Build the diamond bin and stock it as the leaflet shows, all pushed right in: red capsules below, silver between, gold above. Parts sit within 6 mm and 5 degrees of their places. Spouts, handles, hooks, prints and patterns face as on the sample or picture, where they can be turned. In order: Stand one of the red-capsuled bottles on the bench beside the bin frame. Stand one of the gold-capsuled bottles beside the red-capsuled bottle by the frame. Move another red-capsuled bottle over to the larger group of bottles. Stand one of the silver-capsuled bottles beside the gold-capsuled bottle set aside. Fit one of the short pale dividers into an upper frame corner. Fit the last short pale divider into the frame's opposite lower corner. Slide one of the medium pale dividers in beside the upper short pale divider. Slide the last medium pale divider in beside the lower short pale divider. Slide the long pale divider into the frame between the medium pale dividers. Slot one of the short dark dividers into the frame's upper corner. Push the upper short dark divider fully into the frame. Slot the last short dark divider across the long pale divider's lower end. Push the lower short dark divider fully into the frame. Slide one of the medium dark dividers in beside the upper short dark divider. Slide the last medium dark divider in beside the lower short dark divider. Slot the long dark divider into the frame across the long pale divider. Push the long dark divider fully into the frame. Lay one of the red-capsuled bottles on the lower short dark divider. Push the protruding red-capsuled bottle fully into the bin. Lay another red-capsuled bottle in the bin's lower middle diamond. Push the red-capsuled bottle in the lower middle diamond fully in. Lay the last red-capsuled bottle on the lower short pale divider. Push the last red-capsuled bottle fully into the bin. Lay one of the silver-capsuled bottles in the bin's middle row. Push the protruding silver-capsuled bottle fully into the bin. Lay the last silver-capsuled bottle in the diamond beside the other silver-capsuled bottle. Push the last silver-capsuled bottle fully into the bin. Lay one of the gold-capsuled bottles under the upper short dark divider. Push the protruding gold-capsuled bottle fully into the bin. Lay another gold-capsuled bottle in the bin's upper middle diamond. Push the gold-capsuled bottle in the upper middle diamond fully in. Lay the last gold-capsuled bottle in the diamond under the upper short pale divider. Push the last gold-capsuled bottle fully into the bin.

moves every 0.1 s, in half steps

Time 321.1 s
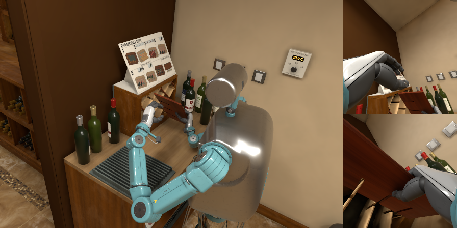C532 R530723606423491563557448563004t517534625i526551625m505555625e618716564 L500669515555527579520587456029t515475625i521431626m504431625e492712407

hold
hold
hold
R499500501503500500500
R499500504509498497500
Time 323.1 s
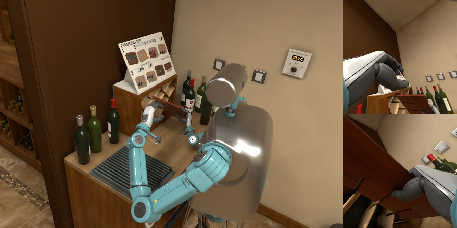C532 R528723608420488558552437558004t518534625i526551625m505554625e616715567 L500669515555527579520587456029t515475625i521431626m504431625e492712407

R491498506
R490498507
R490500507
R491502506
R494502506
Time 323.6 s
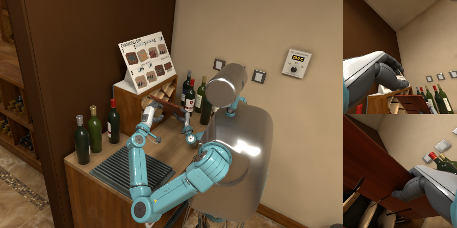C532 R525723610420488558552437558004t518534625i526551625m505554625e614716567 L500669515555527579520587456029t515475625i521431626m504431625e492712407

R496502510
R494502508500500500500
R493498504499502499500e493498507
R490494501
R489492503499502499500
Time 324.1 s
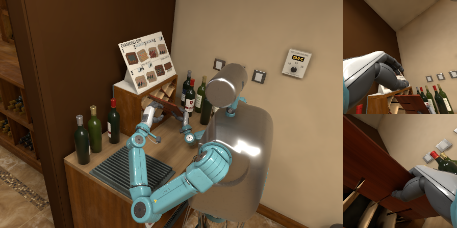C532 R523723611420489559552437558004t518534625i526551625m505554625e612716568 L500669515555527579520587456029t515475625i521431626m504431625e492712407

R489496500497504497500
R490496501
R490494501500502497500
hold
hold
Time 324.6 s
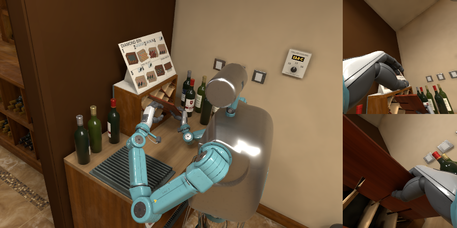C532 R521722612421492561551437558004t518534625i526551625m505554625e611716567 L500669515555527579520587456029t515475625i521431626m504431625e492712407

hold
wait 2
R484498510
R466498522500502500500
R454498531
R450500532500502500500
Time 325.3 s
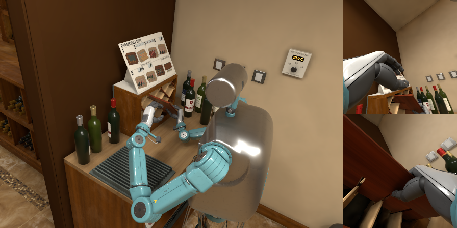C532 R514722617422491562552437557004t518534625i526551625m505554625e605718567 L500669515555527579520587456029t515475625i521431626m504431625e492712407

R450500532
R453498529
R464500524
R476500515
R490498507
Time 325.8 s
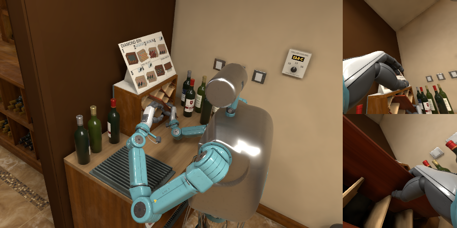C532 R504722623422492562552437557004t518534625i526551625m505554625e594720567 L500669515555527579520587456029t515475625i521431626m504431625e492712407

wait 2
R500500500
hold
Rt505517494i494488495m500497498
Rt502506498i498496498m500499499
Rt500499500i501500500m500501500
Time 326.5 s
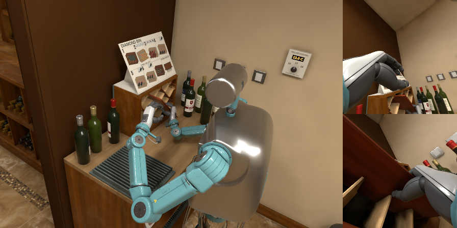C532 R504722623422492562552437557005t518534625i524552625m505555625e593720568 L500669515555527579520587456029t515475625i521431626m504431625e492712407

Rt500499500i502501500m500501500
Rt501499500i502502500m500502500
Rt501498500i501502500m500503500
Rt500496499i500509499m500507500
Rt499496499i498509500
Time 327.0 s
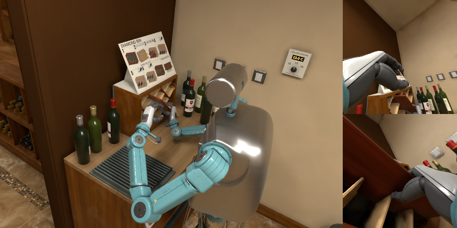C532 R504722623422491562552437557013t518530625i527555625m505558625e593720568 L500669515555527579520587456029t515475625i521431626m504431625e492712407

Rt498498499i496508500m500505500
Rt498501500
Rt498503500i497501500
hold
hold
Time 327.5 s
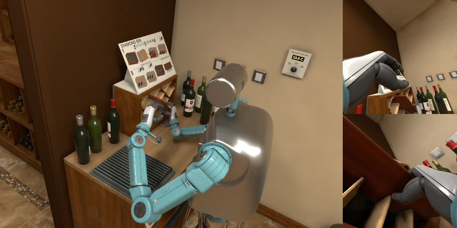C532 R504722623422491562552437557018t515530624i522563625m505563625e593720568 L500669515555527579520587456029t515475625i521431626m504431625e492712407

Ri499500500
R503500497
R516500490e516494504
R531500481
R544500471
R554500464
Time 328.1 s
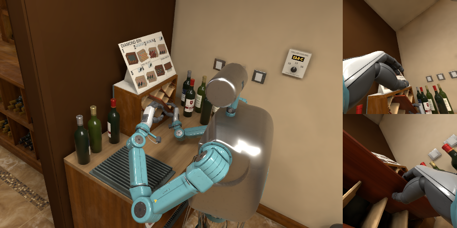C532 R510722619422492562552437557018t515530624i521563625m505563625e600719568 L500669515555527579520587456029t515475625i521431626m504431625e492712407

R558500463
R557500464
R547498468
R534498478e530490502
R519500487
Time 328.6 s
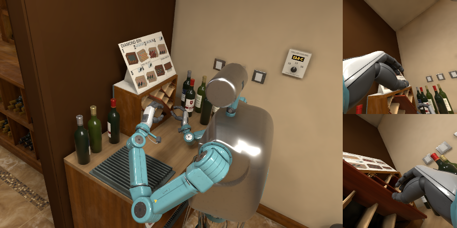C532 R523722610422492562552437557018t515530624i521563625m505563625e613716567 L500669515556527579520587456029t515475625i521431626m504431625e492712407

hold
hold
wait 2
Rt500504500i500496500m500495500
hold
Rt500504500i500496500
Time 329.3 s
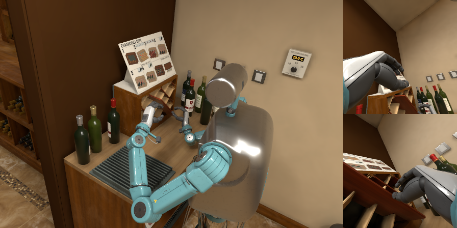C532 R524722610422492562552437557013t515533624i521561625m505560625e613716567 L500669515555527579520587456029t515475625i521431626m504431625e492712407

Rt500504500i500496500m500495500
Rt500504500i500496500m500495500
Rt500504500i500496500m500495500
Rt500504500i500495500m500495500
Rt500504500i500495500m500496500
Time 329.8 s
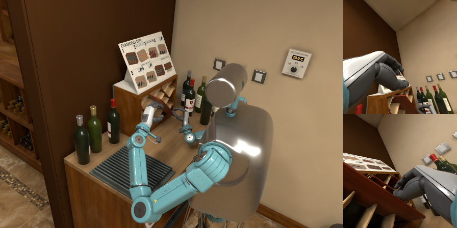C532 R524722610422491562552437557001t515538624i521555625m505553625e613716567 L500669515555527579520587456029t515475625i521431626m504431625e492712407

Rt500504500i500495500
Rt500502500i500499500m499500500
Rt500506498i500496498m500497499
Rt501513495i499491496m500495498
Rt502519493i499487495m501493497
